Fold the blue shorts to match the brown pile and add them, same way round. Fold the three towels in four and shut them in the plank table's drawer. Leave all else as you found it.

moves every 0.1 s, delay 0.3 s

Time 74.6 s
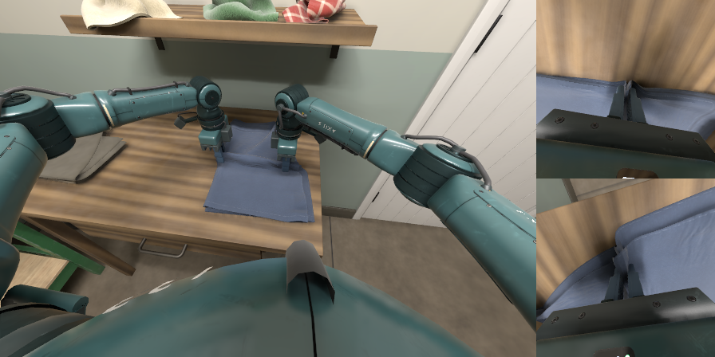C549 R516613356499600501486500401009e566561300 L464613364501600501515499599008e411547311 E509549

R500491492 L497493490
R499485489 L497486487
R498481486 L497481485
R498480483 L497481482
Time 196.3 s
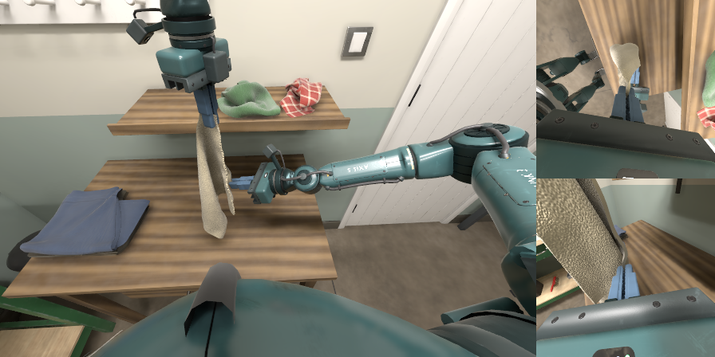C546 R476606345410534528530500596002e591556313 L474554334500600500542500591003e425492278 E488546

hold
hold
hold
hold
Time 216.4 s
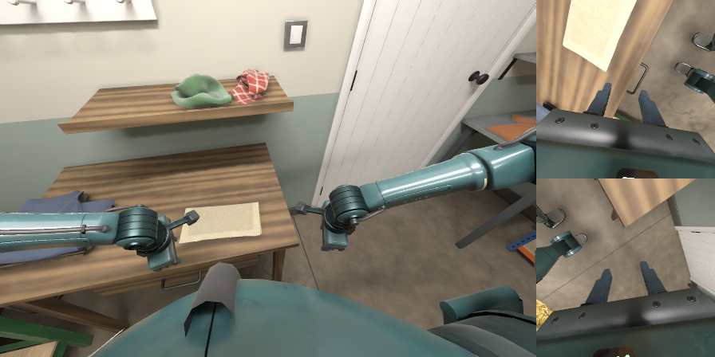C546 R542636317502598517512483598050e607547303 L437636307490597524538526411049e382548267 E488546

hold
L497504492503502499500
L494507483506504499500
L492511477507504499500
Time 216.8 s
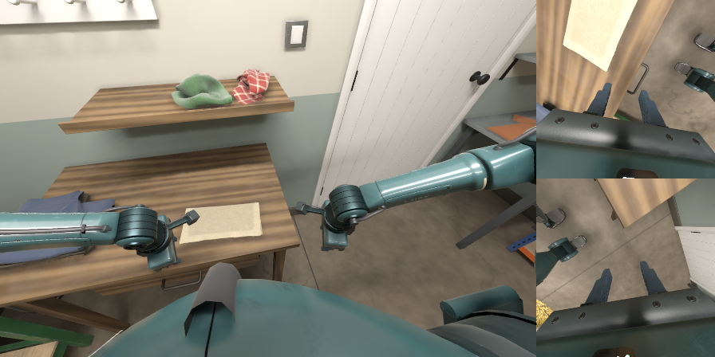C546 R542636318502598517512483598050e607547303 L437636308490597524538526411049e382548267 E488546

L492512477508505498496
L492515476510506498500e483517463
L491518477511506498496e485520460
L491520479511506498500e488518461
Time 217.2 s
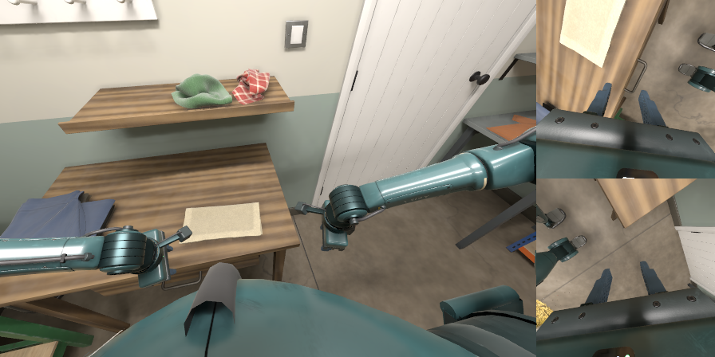C546 R542636318502598517512483598050e607547303 L434640299494594534532534412047e377552258 E488546

L492521483511507498500e492518462
L492523487512508498500e495515468
L493525491512508497495
L494526496512507497500
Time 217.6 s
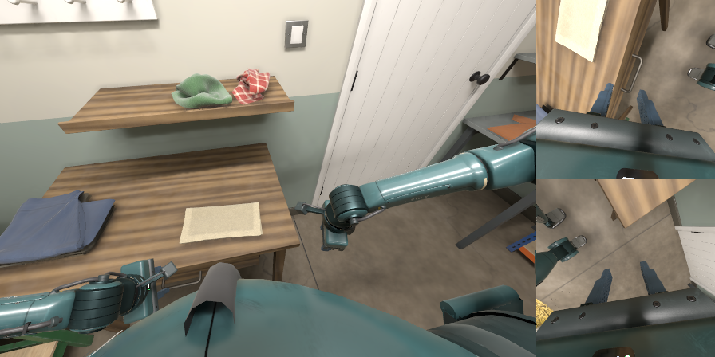C546 R542636318502598517512483598050e607547303 L430648290500588548525547415043e372560241 E488546

L495527500512507497497
L497528502512507497500
L497529503511506497497
L498529505510506497500
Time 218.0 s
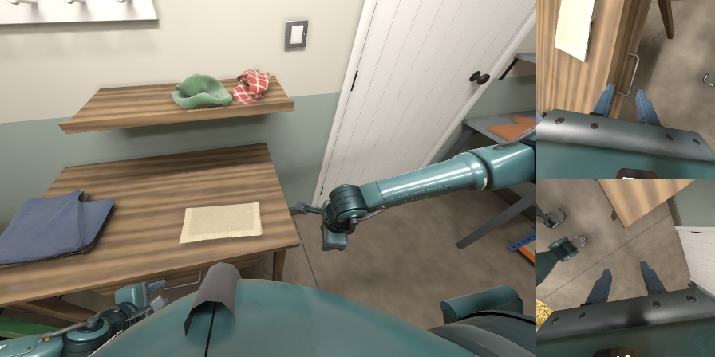C546 R542636318502598517512483598050e607547303 L428659288509578562519560422035e372566234 E488546

L498527507509506497500e510521503
L499525507508505497500e511520506
L499521507507504498500
L500513505504502499500
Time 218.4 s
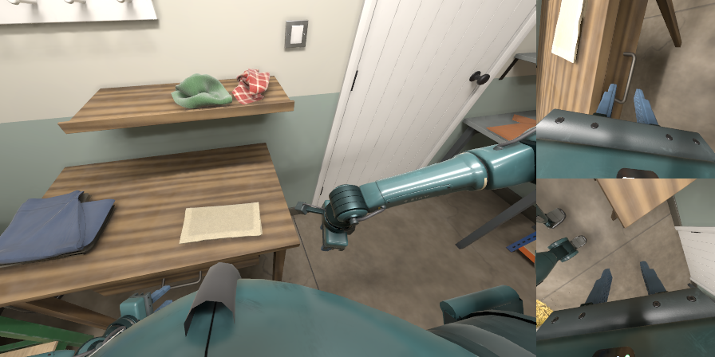C546 R542636318502598517512483598050e607547303 L426672290519567572515570430032e375575233 E488546

L500504502501501499497
L500500501500500500497
hold
hold
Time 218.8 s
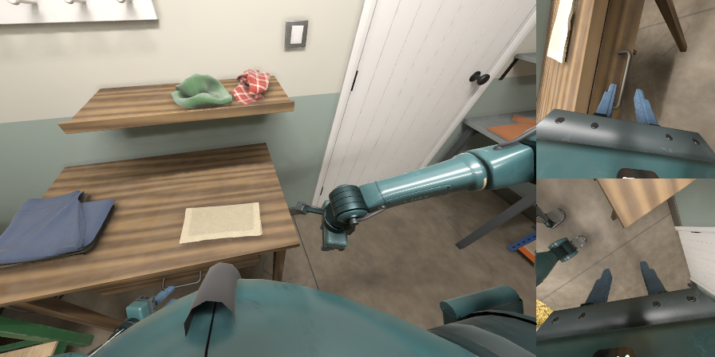C546 R542636318502598517512483598050e607547303 L426678292523562575514574434029e378580234 E488546

hold
E508505
E530515
E555528
E568534
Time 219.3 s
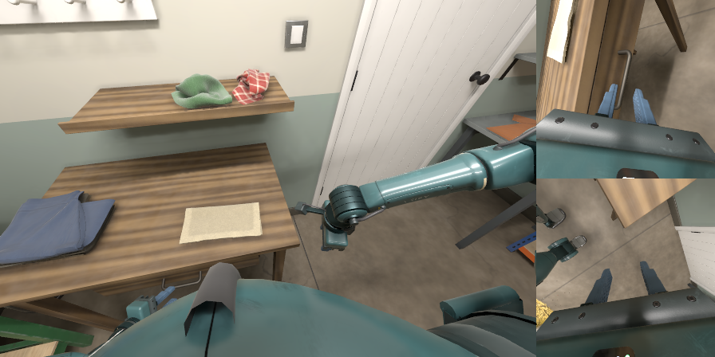C546 R543636317502598517512483598050e607547303 L427678292523562575513574434029e378580235 E489546

E559529
hold
hold
hold
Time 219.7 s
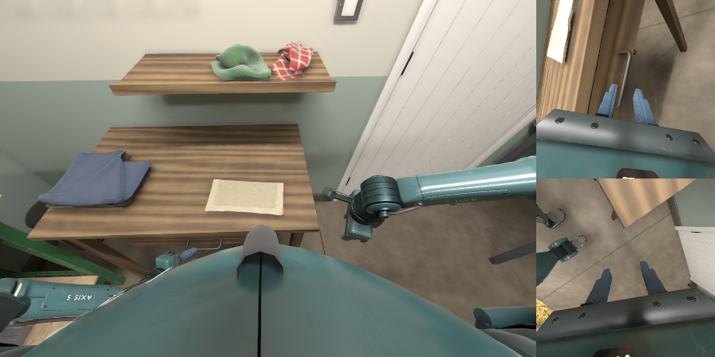C553 R563634306506598516535483592050e622545277 L444675309540562567497574433029e383577265 E502553

hold
hold
hold
hold
L502503503
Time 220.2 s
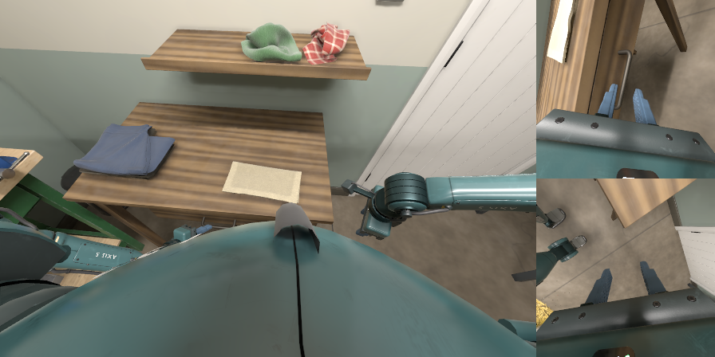C555 R567633303507598516540483590050e625544270 L449675313544562565493574433029e386577272 E506554

L505506507
L507508511
L508509512
L508509513
L508510512
L507509511
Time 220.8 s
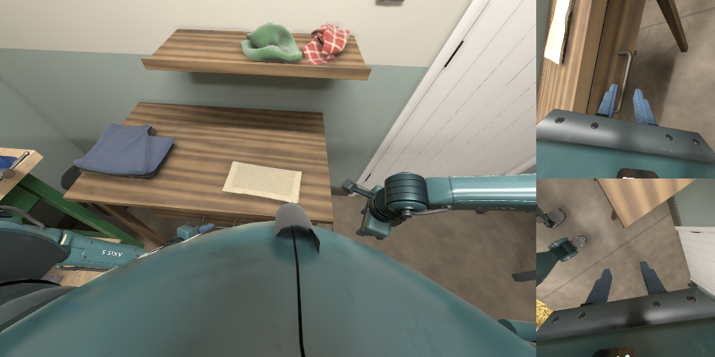C555 R567633303507598516540483590050e625544270 L451677316544562565493574433029e389580274 E506554

L506507509
L504504505
hold
L500500500
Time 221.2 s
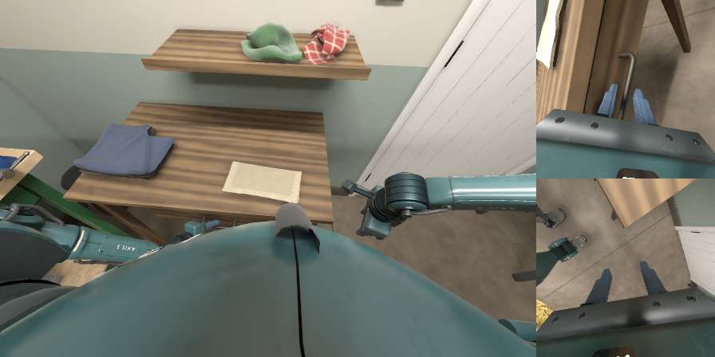C555 R567633303507598516540483590050e625544270 L454681321544562565493574433029e393583276 E506554

hold
L500500500500500500471
hold
hold
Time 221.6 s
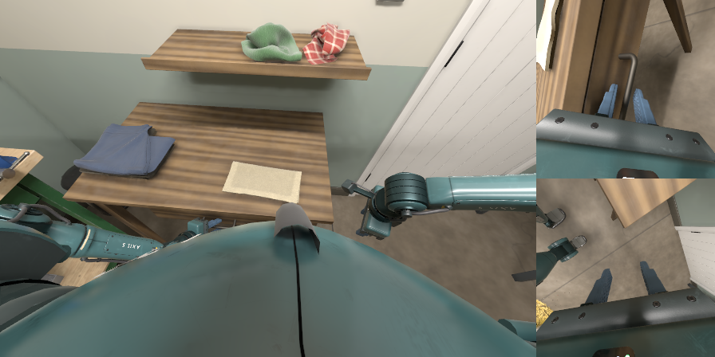C555 R567633303507598516540483590050e625544270 L454682322544562565493574433029e393583277 E506554

hold
hold
hold
hold
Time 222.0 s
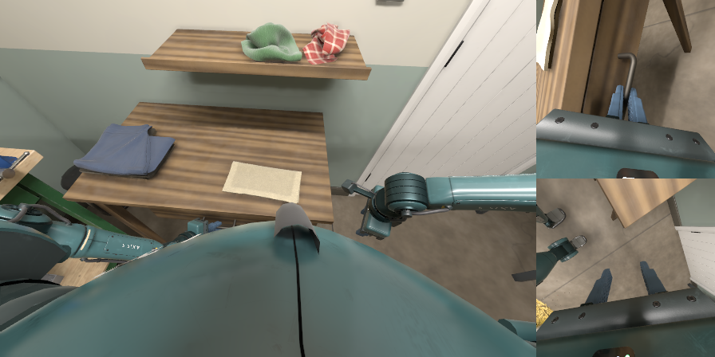C555 R567633303507598516540483590050e625544270 L454682322544562565493574433010e393583277 E506554

hold
L500499498
L499499492
L498499485
L498499477
L497499471
L497499469
L497499468
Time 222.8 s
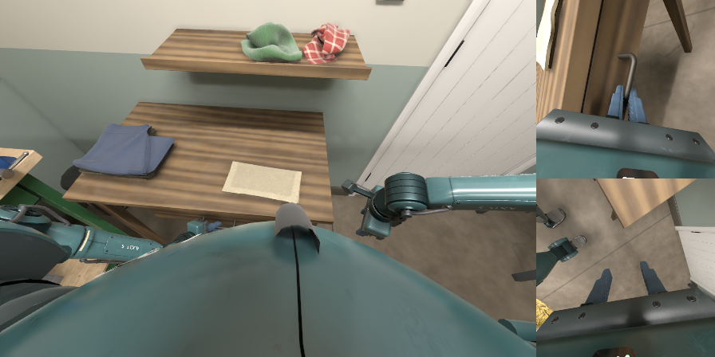C555 R567633303507599516540483590050e625544269 L454682319544562565494574434010e392584274 E506554

L497499466
L496500465
L496500464
L496500464
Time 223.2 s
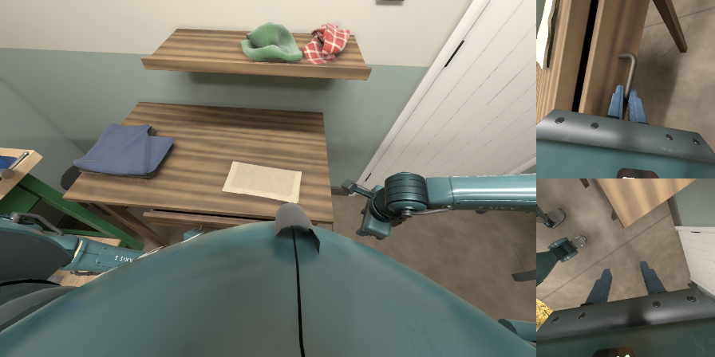C555 R567633303507598516540483590050e625544269 L453682310544562565494575434010e390584271 E506554

L496500464
L496500463
L496500463
L496500463
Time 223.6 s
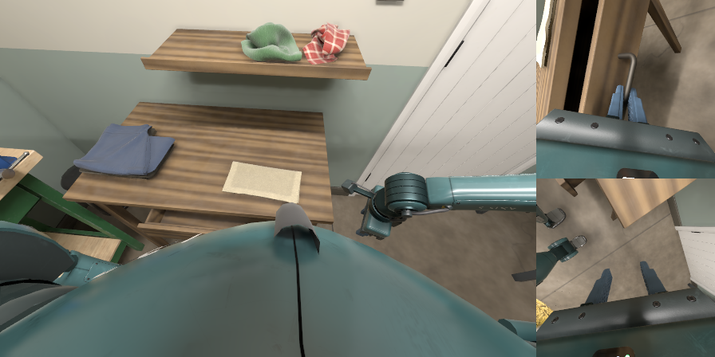C555 R567633303507598516540483590050e625544270 L452682299544561566494575434010e389585266 E506554

L496500464
L496500465
L496500466
L496500467
